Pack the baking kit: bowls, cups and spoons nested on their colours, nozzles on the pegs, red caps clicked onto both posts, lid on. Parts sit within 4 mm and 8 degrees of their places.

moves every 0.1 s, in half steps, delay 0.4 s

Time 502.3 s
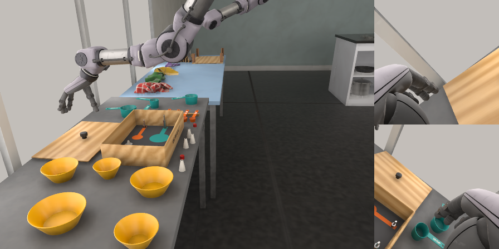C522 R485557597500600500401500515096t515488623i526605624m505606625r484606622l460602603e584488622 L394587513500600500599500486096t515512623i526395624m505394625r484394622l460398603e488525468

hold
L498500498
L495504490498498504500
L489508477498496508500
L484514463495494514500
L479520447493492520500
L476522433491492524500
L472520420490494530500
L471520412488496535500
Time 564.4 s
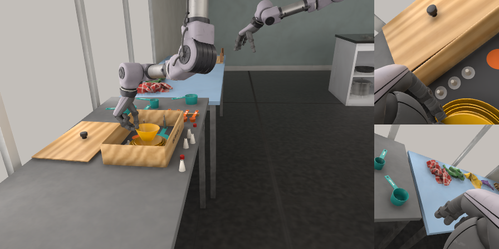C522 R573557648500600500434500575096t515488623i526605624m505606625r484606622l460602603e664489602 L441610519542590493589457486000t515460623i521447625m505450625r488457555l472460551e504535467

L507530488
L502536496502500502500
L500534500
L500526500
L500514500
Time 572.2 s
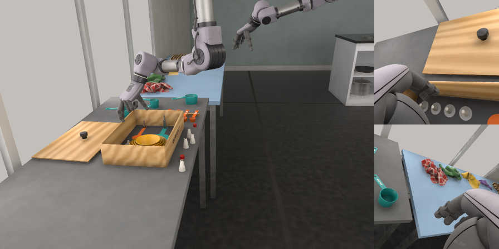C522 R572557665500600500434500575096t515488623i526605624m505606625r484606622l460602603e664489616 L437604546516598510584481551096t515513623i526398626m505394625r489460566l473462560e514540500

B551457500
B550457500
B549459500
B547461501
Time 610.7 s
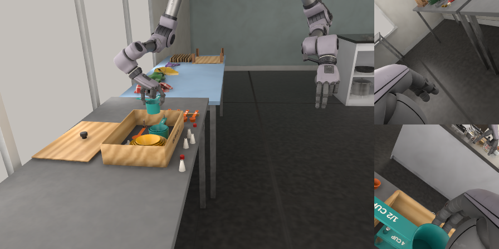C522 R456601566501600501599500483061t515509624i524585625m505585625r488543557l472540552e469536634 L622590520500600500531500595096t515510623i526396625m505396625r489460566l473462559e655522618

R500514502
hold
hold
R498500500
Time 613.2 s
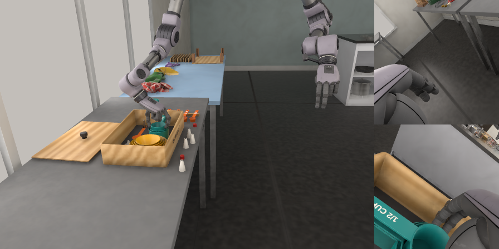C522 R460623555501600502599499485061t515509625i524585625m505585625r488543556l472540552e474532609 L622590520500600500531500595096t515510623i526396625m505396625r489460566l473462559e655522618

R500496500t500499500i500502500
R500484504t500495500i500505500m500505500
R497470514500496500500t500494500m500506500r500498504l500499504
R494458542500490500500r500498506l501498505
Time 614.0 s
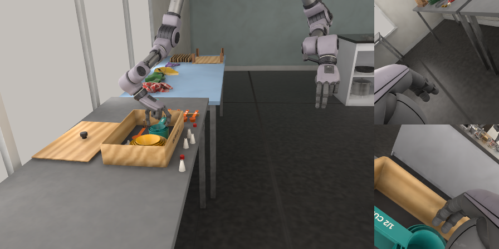C522 R460620556501600502599500486072t515503625i524591626m505590626r488542557l472539552e474534613 L622590520500600500531500595096t515510623i526396625m505396625r489460566l473462559e655522618

R484494607500476498500
R484498603500476498500
R482500603500478500500
R484500605500478500500
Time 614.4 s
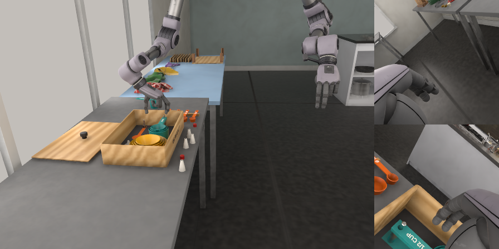C522 R457612574500600501600500500076t515501625i525592626m505592626r489540565l473537558e472537634 L622590520500600501531500595096t515510623i526396625m505396625r489460566l473462559e655522618

R484500605500476500500
R484500605502476500500
R484500603502478498500
R482500605500478498500
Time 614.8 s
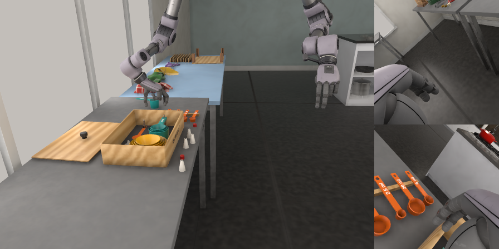C522 R454611597500600501598500517076t515501625i525592626m505592626r489540566l473538559e468535653 L622590520500600501531500595096t515510623i526396625m505396625r489460566l473462559e655522618

R484500603500478500500
R484500603500478500500
R484502603500478500500
R484504603500476500500
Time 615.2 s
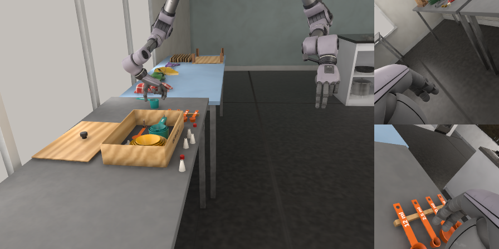C522 R450611621500600501594500535076t515501625i525592626m505592626r489540566l473538559e463527670 L622590520500600501531500595096t515510623i526396625m505396625r489460566l473462559e655522618

R484508601500476500500
R485516597500480500500
R485524591500480500500
R493528560500486500500
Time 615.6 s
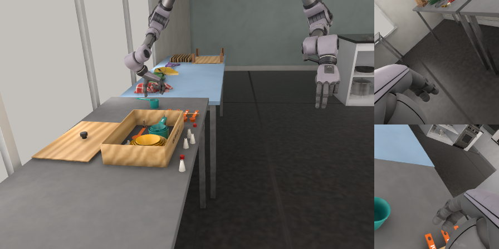C522 R447612644500600501586500550076t515501625i525592626m505592626r489540566l473538559e458516685 L622590520500600501531500595096t515510623i526396625m505396625r489460566l473462559e655522618

R498528530500494500500
R497516510500498500500
R500504502
hold
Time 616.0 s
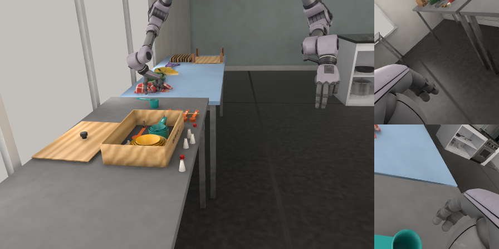C522 R443615665500600500577500564076t515501625i525592626m505592626r489540566l473538559e458509692 L622590520500600501531500595096t515510623i526396625m505396625r489460566l473462559e655522618

hold
R500510500t500501500i500499500m500499500
R498524500i500501500m500500499
R500538498t501511500i500495500m500495499r500500499l500500499
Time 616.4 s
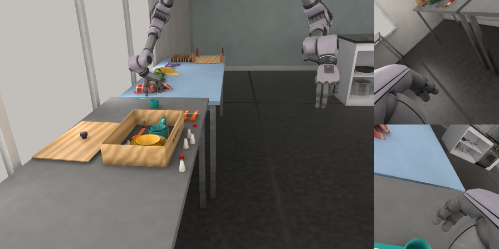C522 R443619670500600500575500566076t515501625i525592626m505592626r489540566l473538559e461511692 L622590520500600500531500595096t515510623i526396625m505396625r489460566l473462559e655522618

R502546498t500501500i500499500m500499500r500500501l500500501
R502540500t500501500m500499501l500500501
R500528500t500498500i500499500m500499501r500500501l500500501
R500514500m500498500
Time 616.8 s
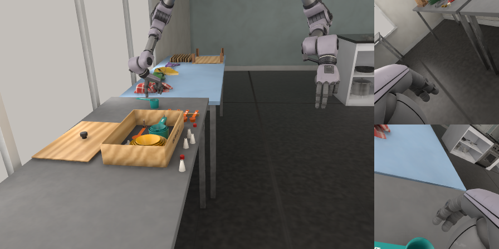C522 R443621670500600500575500566075t515502625i525592626m505592625r489540566l473538559e462514691 L622590520500600500531500595096t515510623i526396625m505396625r489460566l473462559e655522618

hold
hold
hold
Rt500502500i500497500m500497500
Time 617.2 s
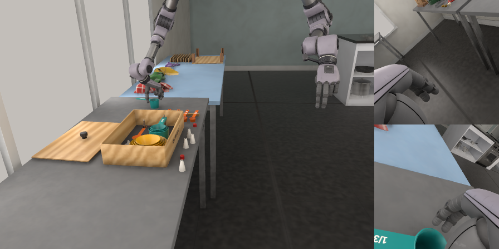C522 R443630670500600500575500566070t515505625i524590626m505590626r489540566l473538560e466521684 L622590520500600500531500595096t515510623i526396625m505396625r489460566l473462559e655522618

Rt500504500i500496500m500495500
Ri500496500m500495500
Rt500504500i500496500m500495500
Rt500503500i500495500m500495500
Rt500504500m500495500
Rt500504500i500495500m500495500
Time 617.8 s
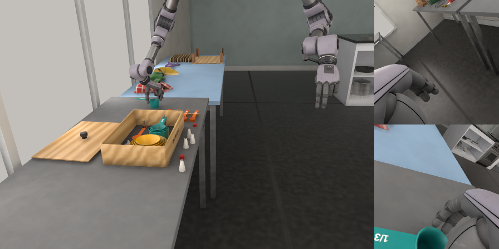C522 R443630669500600500575500566064t515507625i524586626m505586625r489540566l473538560e467521684 L622590520500600500531500595096t515510623i526396625m505396625r489460566l473462559e655522618

Rt500504500i500495500m500495500
Rt500504500i500495500m500495500
Rt500500499i500499500m500499500
Rt500505499i500499499m500499499r500500499l500500499
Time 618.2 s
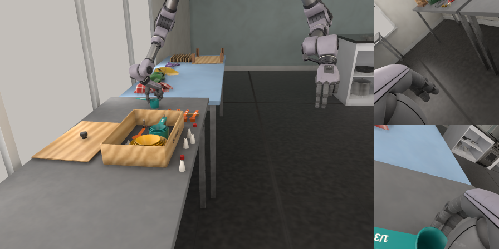C522 R443630669500600500575500566054t515511625i524581626m505580625r489540566l473538560e467521684 L622590520500600500531500595096t515510623i526396625m505396625r489460566l473462559e655522618

Rt500509499i500497499m500498499r500500497l500500497
R500492500m500497499
R500476500t500509500i500496500m500496500r500500497
R498452496500502500500i500495500m500495499r500500497l500500498
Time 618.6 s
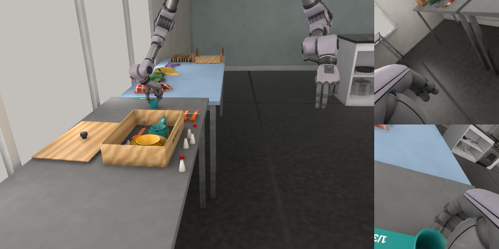C522 R443630670500600500575500566050t515512624i523578626m505576626r489540566l473538560e467521684 L622590520500600500531500595096t515510623i526396625m505396625r489460566l473462559e655522618

R499428486500506500500r500500497l500500498
R502414470500510500500t501508499r500500497l500500498
R507414450500516500500r500500497l500500498
R512426433500522500500
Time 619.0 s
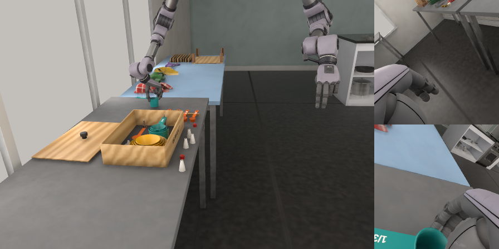C522 R443626669500600500575500566048t515514624i523578625m505577625r489540563l473538557e466519686 L622590520500600500531500595096t515510623i526396625m505396625r489460566l473462559e655522618

R515442417500528498500r500501498l500501498
R515460407498530498500
R516474397498532498500
R516486395500534500500r500501499l500501499
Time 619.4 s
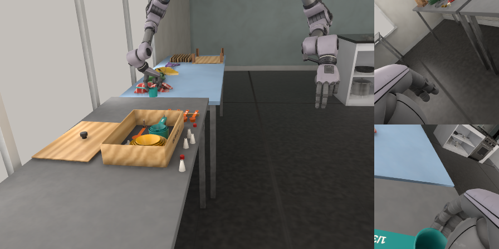C522 R444609661499600500581501559048t515514624i523577625m505576625r489540559l473538555e454505694 L622590520500600501531500595096t515510623i526396625m505396625r489460566l473462559e655522618

R516494397500534500500
R516500395498534500500
R516502397498534500500
R516500397500534500500
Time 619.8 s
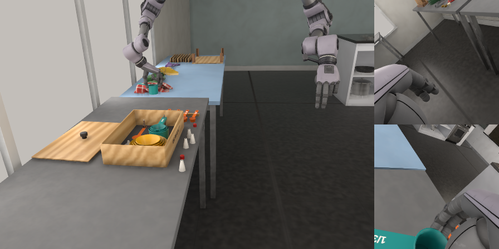C522 R448600641500600500592500539048t515514624i523577625m505576625r488541558l473539553e447503689 L622590520500600500531500595096t515510623i526396625m505396625r489460566l473462559e655522618

R516500397500534500500
R516500399498534500500
R516500399498534500500
R516500397500534500500
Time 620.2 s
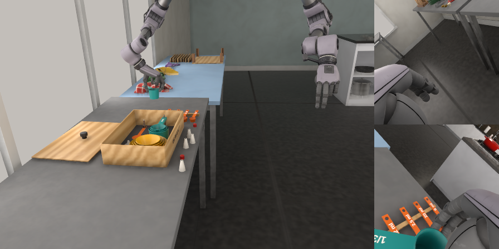C522 R451600617500600500599500513048t515514624i523577625m505576625r488542557l472539552e452516679 L622590520500600500531500595096t515510623i526396625m505396625r489460566l473462559e655522618

R516500397500532502500
R516500397500532502500
R516502399498534500500
R516504399498534500500
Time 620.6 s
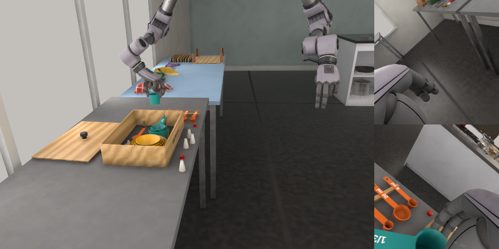C522 R454600595500600500599500487048t515514624i523577625m505576625r488542557l472539552e459527666 L622590520500600500531500595096t515510623i526396625m505396625r489460566l473462559e655522618

R516508399500534502500
R513520411500528502500
R509540438498520500500
R504546470498510500500
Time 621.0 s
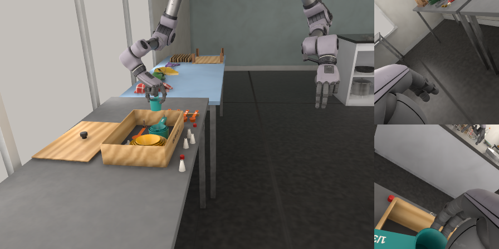C522 R458601572500600500593500462048t515514624i523577625m505576625r488542557l472539552e467535650 L622590520500600500531500595096t515510623i526396625m505396625r489460566l473462559e655522618

R502536492500504502500
R500520500
hold
hold
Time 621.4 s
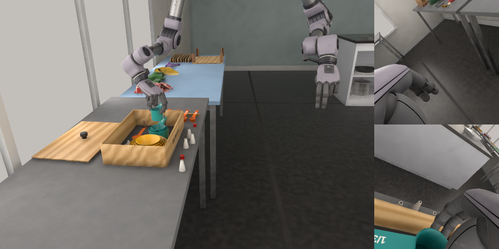C522 R460607555501600501584500446048t515514624i523577625m505576625r488542557l472539552e475538634 L622590520500600500531500595096t515510623i526396625m505396625r489460566l473462559e655522618

hold
R500506500502498498500
R500510498504496496500
R500510496504496494500
R498512498504498494500
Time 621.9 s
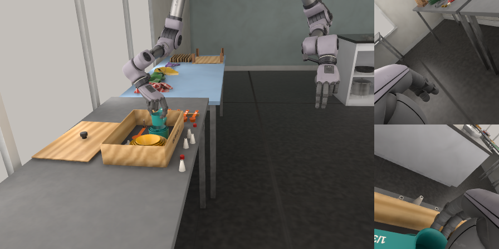C522 R460611555500600501584501445048t515514624i523577625m505576625r488542557l472539552e476538631 L622590520500600500531500595096t515510623i526396625m505396625r489460566l473462559e655522618

R498522500
R500528500
R502532500
R500532500
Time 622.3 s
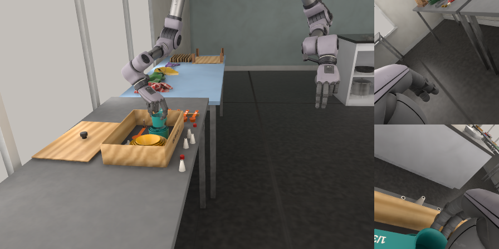C522 R461612554502600503585499447048t515514624i523577625m505576625r488542557l472539552e475538628 L622590520500600500531500595096t515510623i526396625m505396625r489460566l473462559e655522618

R498528500
R500520500500498500500
R500510500t502508499r500501499l500501499
hold
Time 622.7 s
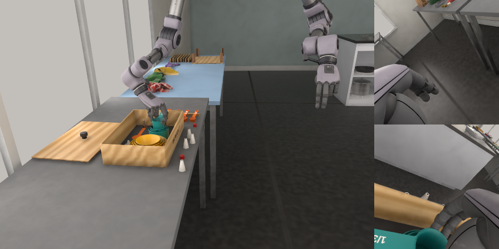C522 R461619554504600504585499447048t515514624i523577625m505576625r488542557l472539552e475537623 L622590520500600500531500595096t515510623i526396625m505396625r489460566l473462559e655522618

hold
hold
R500502500t500506500i500497500m500497500
Rt500502500i500499500m500499500
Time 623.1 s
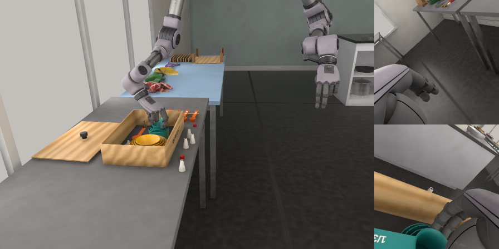C522 R460623554504600504585499448048t515513624i523577625m505576625r488542557l472539552e475536621 L622590520500600500531500595096t515510623i526396625m505396625r489460566l473462559e655522618

Rt500499500i500501500m500501500
hold
R500500500t500499500i500501500m500502500
R502496500i500501500
R502482502t500497500i500503500m500504500
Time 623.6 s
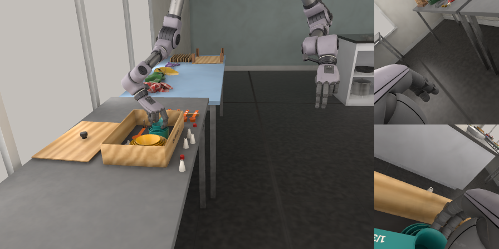C522 R460623554504600504585499448049t516513624i523578626m505576625r488543556l472540551e475536621 L622590520500600500531500595096t515510623i526396625m505396625r489460566l473462559e655522618

R504466508500502500500t500494500i501507500m500508500r500499503l500499502
R512452531500510500500t499496500m500508500r500498506l501498505
R525446557500516502500r500497507l501498506
R538460582498520502500r500499506l500499505
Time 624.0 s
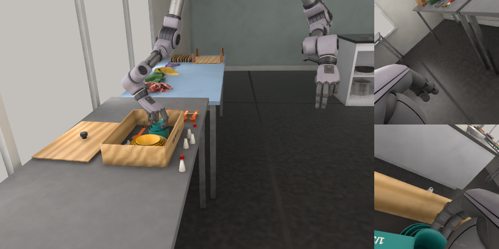C522 R460623555504600504585499448052t516511624i523579626m505578625r488543556l472540551e475536621 L622590520500600500531500595096t515510623i526396625m505396625r489460566l473462559e655522618

R543480593498524500500r500500504l500499503
R545494599498526500500l500500502
R545500601498526502500r500500502
R547502601498526502500l500500501
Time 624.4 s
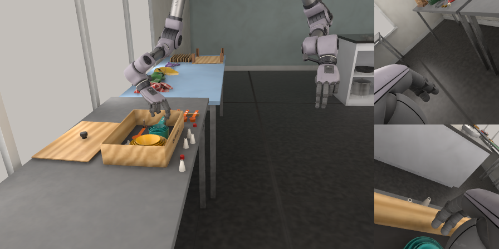C522 R463613561503600504582500442064t515507624i524586626m505586625r489540561l473538556e477539637 L622590520500600501531500595096t515510623i526396625m505396625r489460566l473462559e655522618

R547502597498526502500
R543512596498526502500
R541524592500524502500
R536548574500520502500
